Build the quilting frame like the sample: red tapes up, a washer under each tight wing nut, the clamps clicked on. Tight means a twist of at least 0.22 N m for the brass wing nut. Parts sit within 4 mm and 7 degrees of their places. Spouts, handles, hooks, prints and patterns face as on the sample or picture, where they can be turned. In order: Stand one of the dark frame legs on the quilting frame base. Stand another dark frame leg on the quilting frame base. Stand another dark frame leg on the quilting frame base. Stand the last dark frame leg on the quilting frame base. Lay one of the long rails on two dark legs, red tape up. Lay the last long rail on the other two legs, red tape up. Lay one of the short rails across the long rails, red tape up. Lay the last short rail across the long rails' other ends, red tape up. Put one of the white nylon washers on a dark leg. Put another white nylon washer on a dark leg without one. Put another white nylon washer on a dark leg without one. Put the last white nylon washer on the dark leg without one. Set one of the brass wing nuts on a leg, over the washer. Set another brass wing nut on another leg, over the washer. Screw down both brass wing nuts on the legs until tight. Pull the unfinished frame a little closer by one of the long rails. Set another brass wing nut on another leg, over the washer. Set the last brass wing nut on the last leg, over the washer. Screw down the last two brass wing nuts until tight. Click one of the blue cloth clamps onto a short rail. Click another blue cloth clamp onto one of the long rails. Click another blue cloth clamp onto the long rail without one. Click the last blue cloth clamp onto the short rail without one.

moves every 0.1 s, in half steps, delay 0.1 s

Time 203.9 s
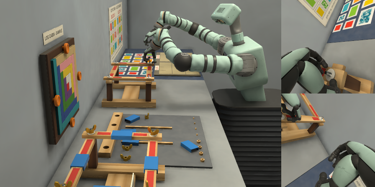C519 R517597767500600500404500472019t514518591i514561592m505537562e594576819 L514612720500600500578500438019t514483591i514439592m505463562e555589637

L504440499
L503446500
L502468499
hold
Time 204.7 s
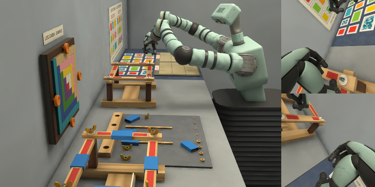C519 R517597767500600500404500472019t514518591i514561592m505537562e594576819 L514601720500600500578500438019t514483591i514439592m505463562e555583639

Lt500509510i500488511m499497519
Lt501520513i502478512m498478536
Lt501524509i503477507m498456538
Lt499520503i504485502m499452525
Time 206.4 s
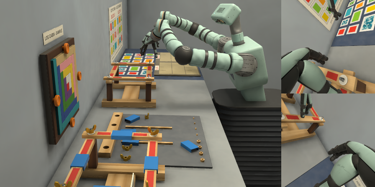C519 R517597767500600500404500472081t513490603i517589604m503584605e594576819 L514601720500600500578500438080t513510603i518411604m503410605e555583639

Rm500503500
R502496496t500507501i500498500m500497500 L502496496t500494501i500502501m500503500
R499496477500508500500t500512501i500493501m500490500 L496496474500502500500t500488501i500507501m500508500
R496496456500518500500t500514501i500488501m500487500 L488494447t500485501i500512501m500512500
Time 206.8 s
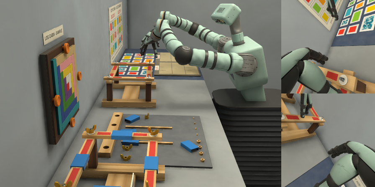C519 R517597767500600500404500473081t513492604i517587605m503588605e593576818 L514601719500600500578500437080t513508604i518412605m503412605e555583637

R496496437500526500500t500513500i500486500m500487500 L480494419500502500500t500487500i500512500m500512500
R494496429501530502500t500513500i500488500m500488500 L475494405500504500500t500488500i500511500m500512500
R494496429501530502500t500513500i500489500m500488500 L477494401500504500500t500487500i500511500m500512500
R495496430500530500500t500513500i500488500m500488500 L477492401500504500500t500492500i500512500m500512500
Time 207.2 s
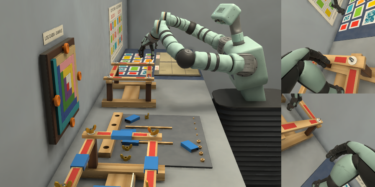C519 R515597753500600500400500493051t513508604i517572605m503572605e585572809 L509600701500600500576500436052t513492605i518426605m503426605e558586623

R495496430500530500500t500505500i500489500m500489500 L476490402500504500500t500494500i500511500m500512500
R492496430500530500500t500503500i500495500m500495500 L476492402500504500500t500496500i500505500m500505500
R492496430500530500500t500502500i500496500m500496500 L476494402i500505500m500505500
R492498430498530501500t500501500m500499500 L476494402497504500500t500497500
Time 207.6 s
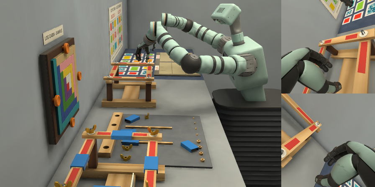C519 R513597738501600500401501516032t513516604i517561605m503561605e577565794 L503599679500600501574501433033t513484605i518438605m503438605e562588610

R493498431500530503500t500503500i500497500 L474492403i500503500
R495496433501530502500t500499500i501500500 L474492403500504500500t500499500i500501500
R493496431500530500500t500504500i500497500m500498500 L477492403500504500500t500499500
R493496431498530501500t500501500i500501500m500499500 L477494403498504501500
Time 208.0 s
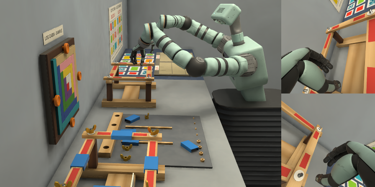C519 R511597722500600500408500539029t513518604i518559605m503560605e572560774 L497598657500600500572500431029t513482605i518441605m503440605e567589603

R495496433500530503500 L475492405498504501500
R495496433500530500500m500501500 L477492406
R495496436500528500500 L478492413498502501500
R494498441500526503500 L480492422498504501500
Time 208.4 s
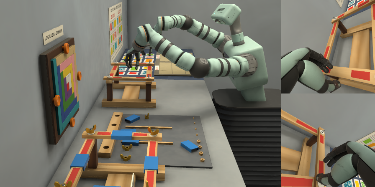C519 R509597706501600500420501559028t513519604i517560605m503559605e572559751 L491597635500600501570500429028t513481605i518441605m503440605e568588601

R495498451500522503500 L486494438
R497496463498518501500 L490494455
R501496480 L496494477497500500500
hold
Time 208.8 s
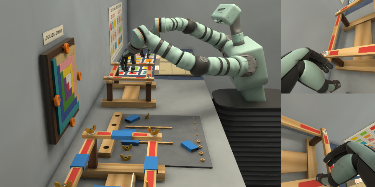C519 R507597696500600500430500571028t513519604i517560605m503560605e574562736 L487597622500600501569500428028t513481605i518441605m503440605e567585603

hold
R504496505500500500500
hold
hold
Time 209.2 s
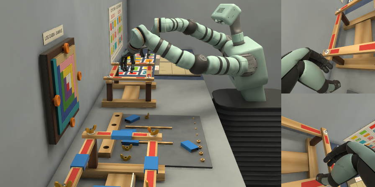C519 R507597696500600500430500572028t513519604i517560605m503560605e574562735 L487597622500600500569500428028t513481605i518441605m503440605e567585604

L504496505
L505496506
hold
hold
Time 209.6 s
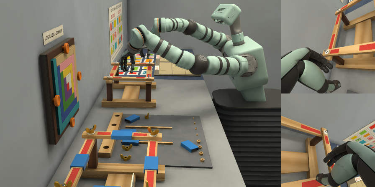C519 R507597696500600500430500571028t513519604i517560605m503560605e574562735 L487597622500600500569500428028t513481605i518441605m503440605e567585603

hold
B500502500
B499508500
B497517500
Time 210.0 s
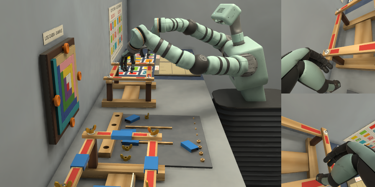C519 R507597695500600500430500571028t513519604i517560605m503560605e574562734 L487596621500600499569499428028t513481605i518441605m503440605e567585602

B495527500
B493537500
B491545501
B490551501
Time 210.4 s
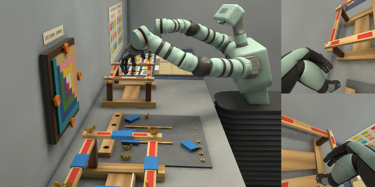C519 R509597679500600500430500571028t513519604i517560605m503560605e576562718 L489596605500600499569499428028t513481605i518441605m503440605e569585586

R504498499 B490557501
B489561501
B488563500
B488564500
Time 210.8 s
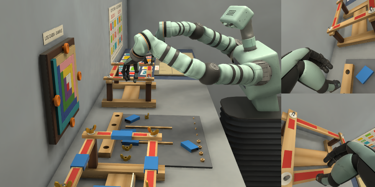C519 R512597651500600500430500571028t513519604i517560605m503560605e579562691 L493597577500600500569500428028t513481605i518441605m503440605e572585559

B488565501
B489563501
B489559501
B490554501
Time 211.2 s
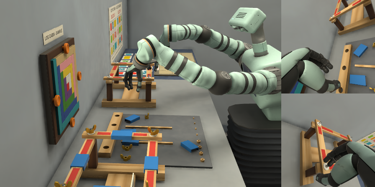C519 R516597621500600500430500571028t513519604i517560605m503560605e582562662 L496597548500600500569500428028t513481605i518441605m503440605e576585530

B491548501
B493540500
B494532500
B496523500
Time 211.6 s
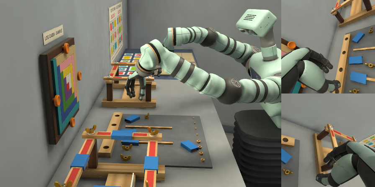C519 R518597603500600500429500571028t513519604i517560605m503560605e584562644 L499597529500600500569500428028t513481605i518441605m503440605e578585512

B498514500
hold
hold
hold
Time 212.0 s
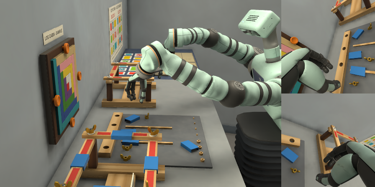C519 R518597600500600500430500571028t513519604i517560605m503560605e584562640 L499597526500600500569500428028t513481605i518441605m503440605e578585508

hold
hold
hold
hold
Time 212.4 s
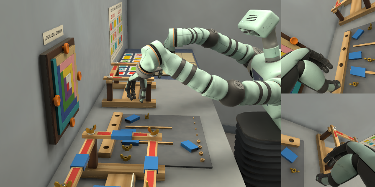C519 R519597599500600500430500571028t513519604i517560605m503560605e585562640 L499597525500600500569500428028t513481605i518441605m503440605e579585508

hold
R494520508 L492518507
R482546510 L481544509
R472568511 L471568509
